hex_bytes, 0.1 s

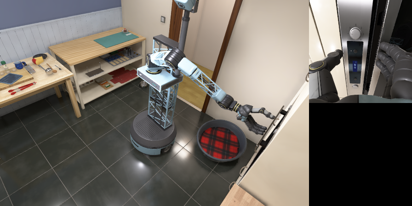R 740 820 781, 71 0 -70, 0 100 0, 99, tips 0 -62 176, 30 60 178, 0 60 178, -30 60 177. Base. Camera 2085, 4 66 75, 100 -5 0

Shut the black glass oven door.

80080080080080080059B800800800800800800800800800800800800800800800
